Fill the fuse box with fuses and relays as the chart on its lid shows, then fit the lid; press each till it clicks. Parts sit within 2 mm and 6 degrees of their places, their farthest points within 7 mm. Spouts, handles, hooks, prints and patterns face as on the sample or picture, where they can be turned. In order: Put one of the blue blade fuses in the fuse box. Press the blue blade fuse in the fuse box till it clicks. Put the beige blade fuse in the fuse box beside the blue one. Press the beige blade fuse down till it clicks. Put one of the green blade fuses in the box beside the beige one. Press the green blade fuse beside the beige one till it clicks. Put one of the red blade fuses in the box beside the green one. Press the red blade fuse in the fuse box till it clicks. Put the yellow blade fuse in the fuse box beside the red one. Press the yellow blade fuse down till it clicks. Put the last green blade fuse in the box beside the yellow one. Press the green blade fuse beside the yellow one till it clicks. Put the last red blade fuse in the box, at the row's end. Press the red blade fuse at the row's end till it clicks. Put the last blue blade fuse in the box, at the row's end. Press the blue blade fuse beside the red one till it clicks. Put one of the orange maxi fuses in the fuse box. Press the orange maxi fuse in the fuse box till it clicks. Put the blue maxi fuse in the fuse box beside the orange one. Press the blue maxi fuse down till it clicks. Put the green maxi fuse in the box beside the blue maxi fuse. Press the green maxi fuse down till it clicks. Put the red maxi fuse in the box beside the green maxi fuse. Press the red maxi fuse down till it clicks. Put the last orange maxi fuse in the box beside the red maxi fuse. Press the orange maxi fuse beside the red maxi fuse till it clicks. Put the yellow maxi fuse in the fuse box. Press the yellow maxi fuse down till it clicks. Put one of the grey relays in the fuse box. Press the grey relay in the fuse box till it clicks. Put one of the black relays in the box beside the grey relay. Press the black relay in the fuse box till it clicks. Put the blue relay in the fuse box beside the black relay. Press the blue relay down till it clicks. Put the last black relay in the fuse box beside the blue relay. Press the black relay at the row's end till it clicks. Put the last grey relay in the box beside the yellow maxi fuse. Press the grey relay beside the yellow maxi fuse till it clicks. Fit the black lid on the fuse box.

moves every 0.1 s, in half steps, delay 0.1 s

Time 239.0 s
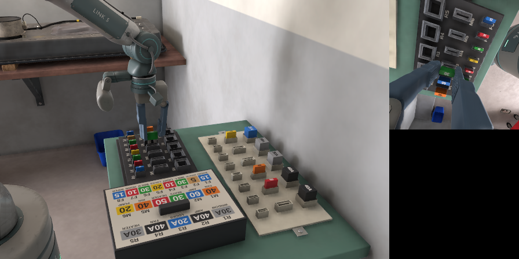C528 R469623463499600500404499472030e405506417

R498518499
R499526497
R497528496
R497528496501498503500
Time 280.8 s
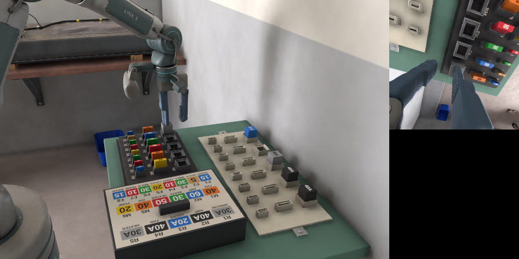C528 R482623487501600502404502471037e418514431

hold
hold
R499508497
R502484496
R511472488
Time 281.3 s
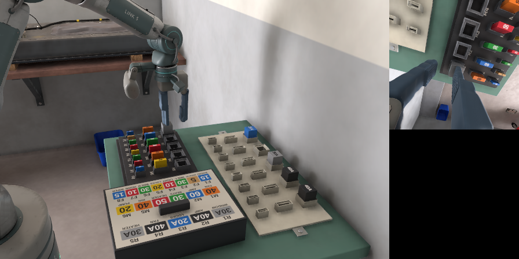C528 R482623487500600501404500471037e419515431

R523466478
R544470460
R565474446
R580480436
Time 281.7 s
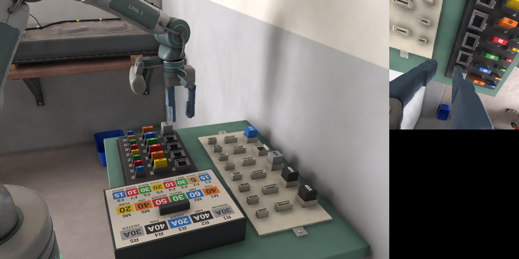C528 R489618482501600501404501471037e419514429

R583482434
R584486432
R584488432
R584492432
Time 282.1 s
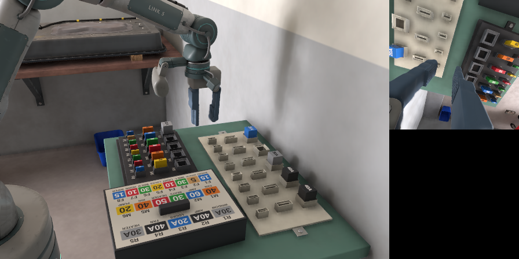C528 R507615468500600502404501471037e427517425

R586494433498502499500
R587496431
R587498431
R584500432
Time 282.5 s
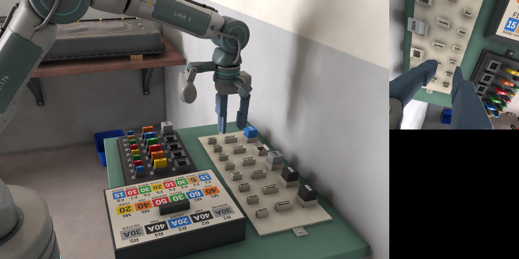C528 R525614455500600501404500472037e438522422

R584504432
R584508432
R584512432
R582520435
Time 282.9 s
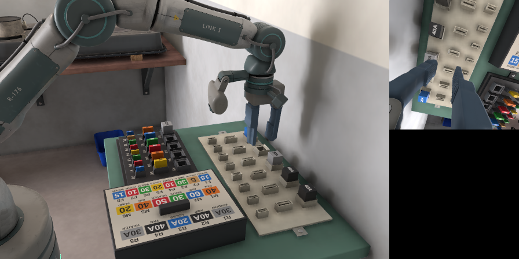C528 R543615441500600501404500472037e450532418

R578528440
R560536453
R539536466
R517526484
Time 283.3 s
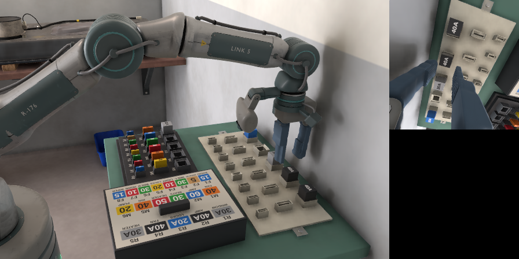C528 R557622430500600501404500472037e463545413

R506514494
hold
R497500501
hold
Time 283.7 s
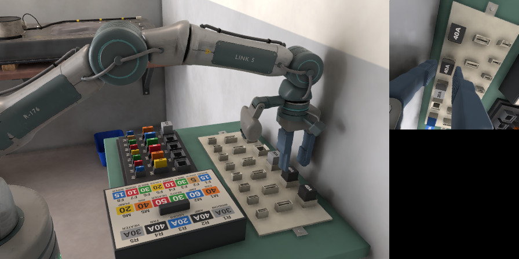C528 R559625429501600501404501472037e465548413

hold
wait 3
R496498500
hold
hold
